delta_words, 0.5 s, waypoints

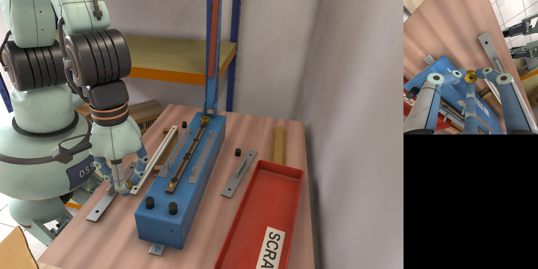R -149 373 400, 0 100 1, -20 -1 98, 20, tips 0 -18 146, 15 9 146, -15 9 147. Base. Camera 453, 0 54 84, 100 -1 0

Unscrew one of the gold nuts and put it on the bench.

R left 2 down 62 near 1 tipaway 0 close 15t500515493i481489489m520488488 B500500500
